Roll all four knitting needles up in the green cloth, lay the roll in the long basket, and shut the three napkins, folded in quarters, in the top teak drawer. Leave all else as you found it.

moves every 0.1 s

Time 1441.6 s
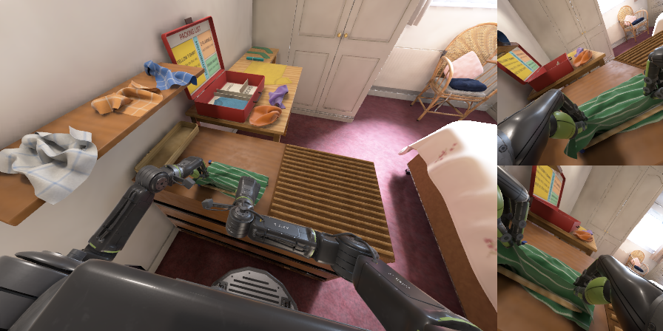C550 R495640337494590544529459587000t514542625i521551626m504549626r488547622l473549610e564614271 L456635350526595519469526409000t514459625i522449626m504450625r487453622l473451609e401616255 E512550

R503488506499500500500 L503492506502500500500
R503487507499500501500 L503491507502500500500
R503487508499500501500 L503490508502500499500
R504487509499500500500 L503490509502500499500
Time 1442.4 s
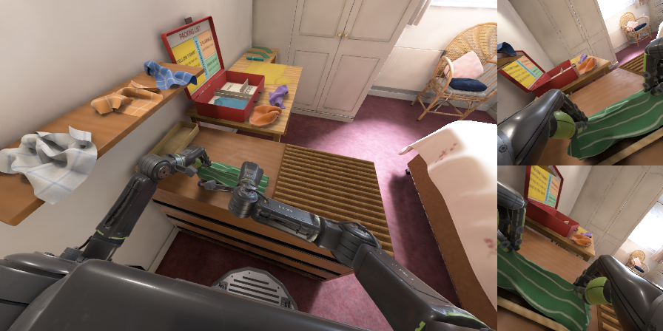C550 R497630345494591542529461588000t514542625i521551626m504549626r488547622l473549609e565609277 L459628358528593523470531410000t514459625i522449626m504450625r487453622l473451609e403615263 E512550

R504488510 L504490511502500499500
R504488511500500500500 L504491511502500500500
R504489512 L504490512503500500500
R505489513501500500500 L505490512503500499500
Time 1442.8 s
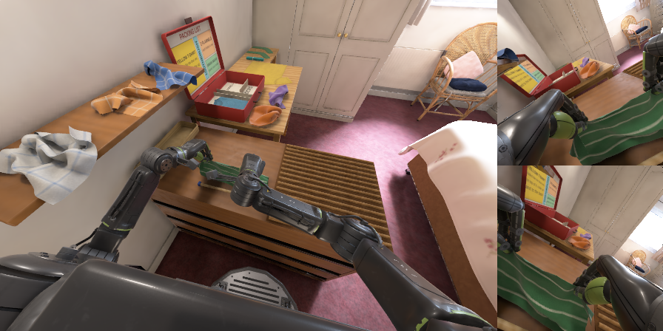C550 R498626350493591541529462588000t514542625i521551626m504549626r488547622l473549609e565607280 L460624363528592526470534411000t514459625i522449626m504450625r487453622l473451609e405615268 E512550

R506489514 L505491514503500499500
R506490515502500499500 L506490516503500499500
R506490517503500499500 L506491517503499499500
R506490518 L506491517504499499500
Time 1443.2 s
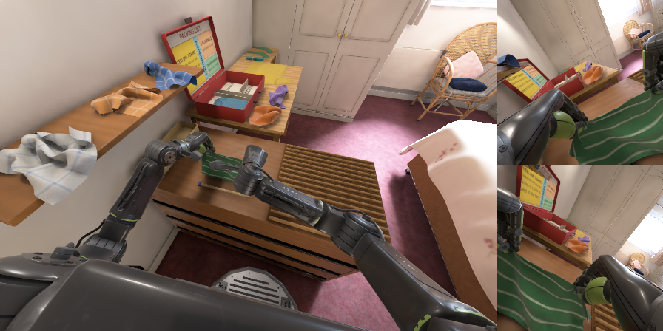C550 R501621358495590543528460587000t514542625i521551626m504549626r488547622l473549610e565604282 L462620371530591530471539412000t514459625i522449626m504450625r487453622l473451609e408615274 E512550

R506490518503500500500e501490508 L506491517504500499500
R506490517503500499500e502490508 L506491517503500499500
R506491516503500499500e500492507 L506491517503500499500
R506491516503500500500 L506492515503500499500
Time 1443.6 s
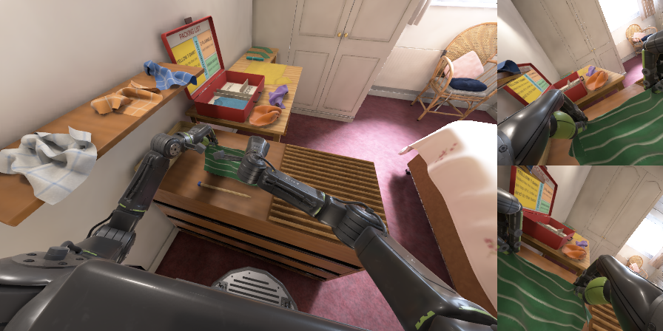C550 R503618366496588546528456586000t514542625i521551626m504549626r488547622l473549610e565600285 L465617379531589534472543414000t514459625i522449626m504450625r487453622l473451609e412614280 E512550

R505492514503500500500 L505493514503500499500
R504493512502500499500 L504494512
R504494510502500499500 L503494509502500500500
R503495507 L503495507502500500500
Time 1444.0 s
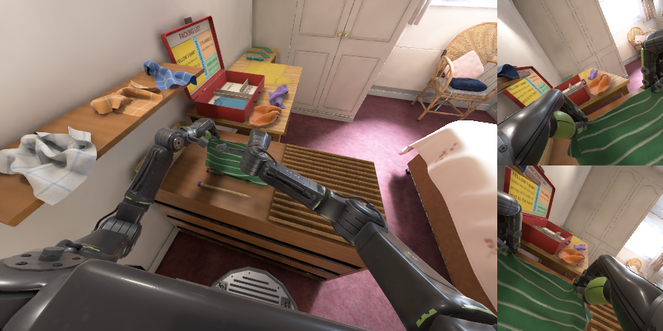C550 R505615372496587549527454584000t514542625i521551626m504549626r488547622l473549610e565598287 L466615385532587537472546416000t514459625i522449626m504450625r487453622l473451609e414613284 E512550

R502497503
hold
hold
hold
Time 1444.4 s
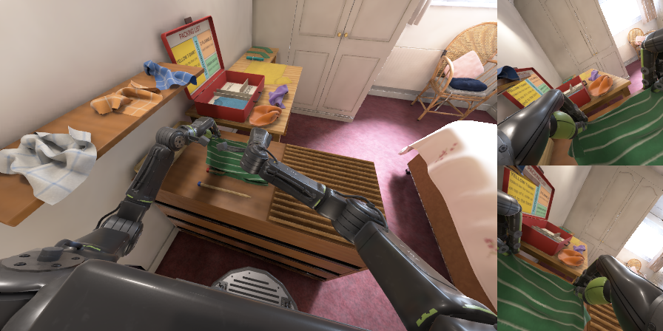C550 R505615373496587550527453584000t514542625i521551626m504549626r488547622l473549610e565597287 L467615386532587538472547416000t514459625i522449626m504450625r487453622l473451609e415613285 E512550

hold
hold
hold
hold
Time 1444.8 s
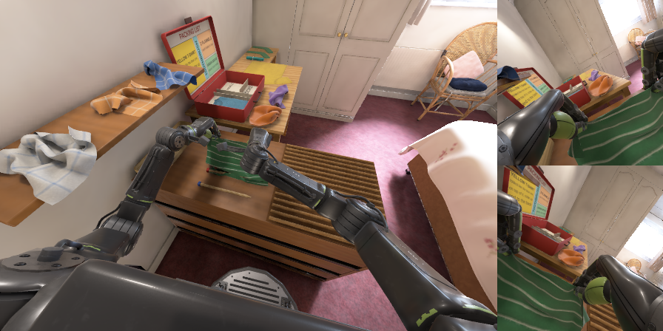C550 R505615373496587550527453584000t514542625i521551626m504549626r488547622l473549610e565597287 L467614386532587538472547416000t514459625i522449626m504450625r487453622l473451609e415613284 E512550

hold
hold
hold
hold
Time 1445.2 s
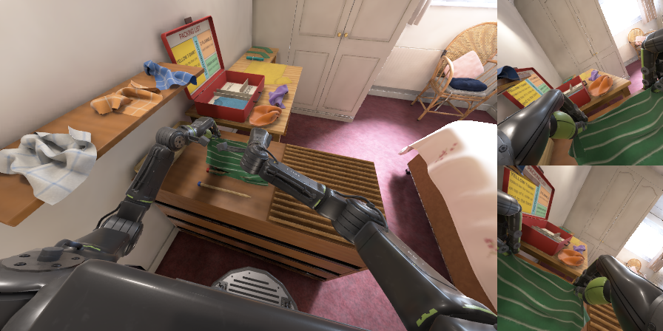C550 R505615373496587550527453584000t514542625i521551626m504549626r488547622l473549610e565597287 L467615386532587538472547416000t514459625i522449626m504450625r487453622l473451609e415613284 E512550

hold
R502497503501500500500 L502497503501500500500
R504496508502500500500 L503495508502500499500
R505495512503500499500 L504495511502500499500
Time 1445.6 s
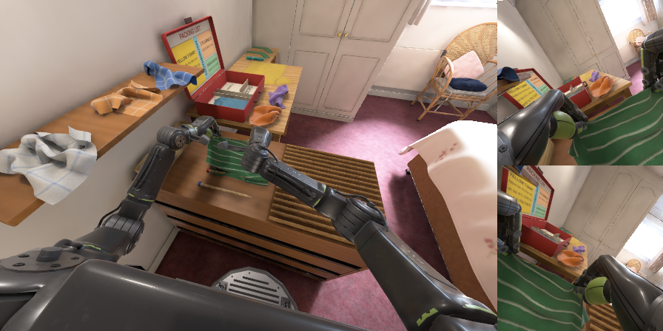C550 R506614375497586551527452583000t514542625i521551626m504549626r488547622l473549609e565597288 L467614388533586539472548417000t514459625i522449626m504450625r487453622l473451609e416613286 E512550

R505495513503500499500 L505495513502500499500
R505494514503500499500 L505494514503500499500
R505494515503500499500e499491506 L505493515504500499500
R505494516503500499500 L506494516504500499500
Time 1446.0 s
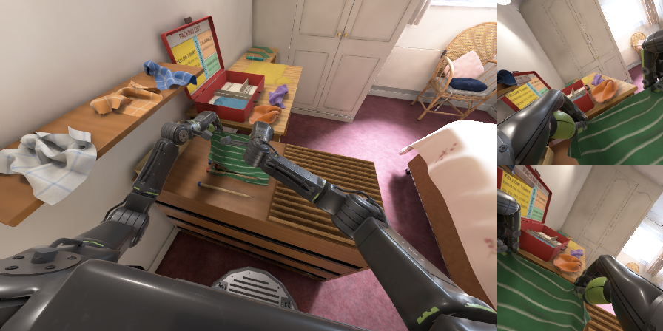C550 R508613381498584554527449582000t514542625i521551626m504549626r488547622l473549609e564594289 L469612393534584541473551418000t514459625i522449626m504450625r487453622l473451609e418611290 E512550

R506495516503500500500 L506495516503500499500
R506496515503500500500 L505496515503500499500
R505496514503500499500 L505497514503499500500
R505499514503500499500 L505499514503499500500
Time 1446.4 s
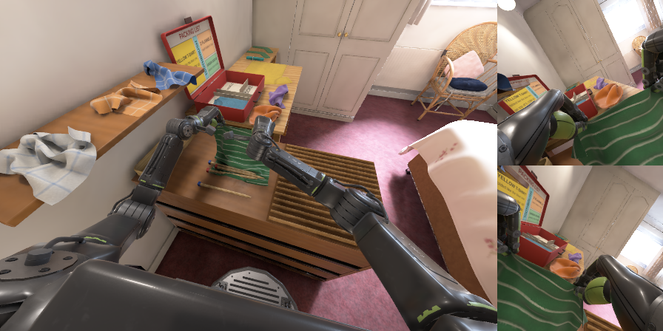C550 R510611389499582557526445579000t514542625i521551626m504549626r488547622l473549609e563592291 L472611402535582545474555421000t514459625i522449626m504450625r487453622l473451609e422609294 E512550

R506502514504500499500e497491506 L505501515503500499500
R506504515504500499500e498487507 L505504515503500499500
R506505516503500499500e496486508 L506506515504500499500
R505507515503500499500e494488507 L506508515504500499500
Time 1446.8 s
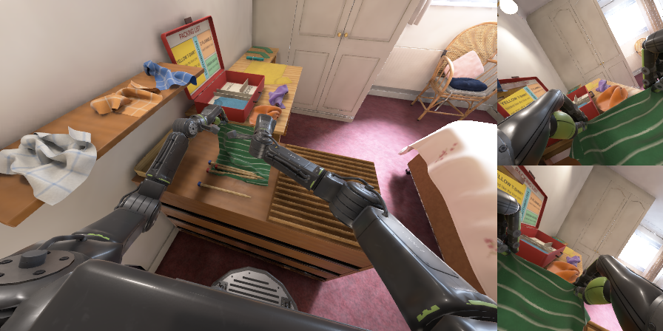C550 R512613396501579561525440576000t514542625i521551626m504549626r488547622l473549609e561587294 L474613409536579549474559424000t514459625i522449626m504450625r487453622l473451609e425607298 E512550

R505508514503500499500e492489506 L505508515504500499500
R506508513503500499500e491490505 L504507513503500499500
R505507511503500500500e489494503 L504506511503499499500
R504505509502500500500 L504506509
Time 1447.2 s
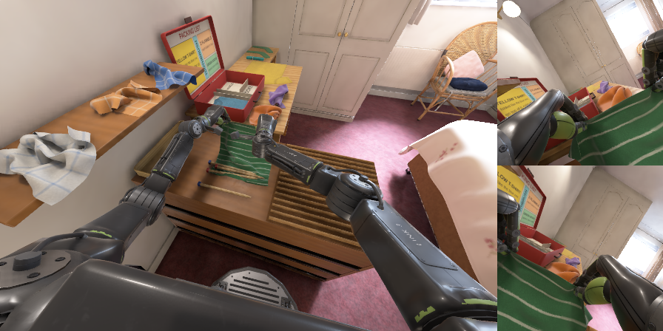C550 R514617403501576565524437574000t514542625i521551626m504549626r488547622l473549610e558583296 L476617415538576553476563426000t514459625i522449626m504450625r487453622l473451609e428605301 E512550

R503504506502500499500 L504504507502500499500
R502501502
hold
R501498499
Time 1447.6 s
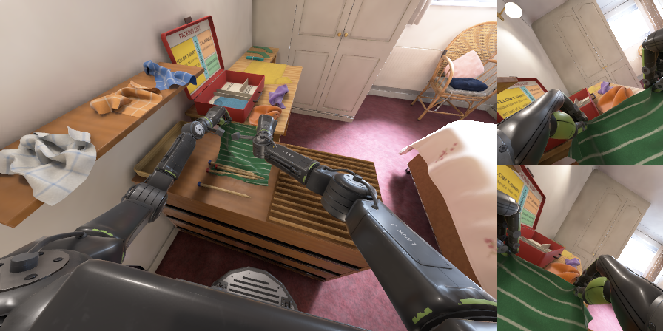C550 R515619405502575566524435573000t514542625i521551626m504549626r488547622l473549609e556583296 L476618418538575554476565427000t514459625i522449626m504450625r487453622l473451609e429604303 E512550

R501499499
hold
hold
hold
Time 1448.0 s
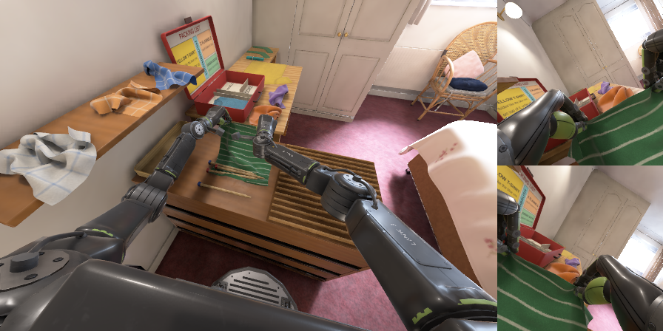C550 R515619405502575566524435573000t514542625i521551626m504549626r488547622l473549609e555583296 L476618418538575554476565427000t514459625i522449626m504450625r487453622l473451609e429604303 E512550

L501498499
hold
hold
R501498499 Le503503501
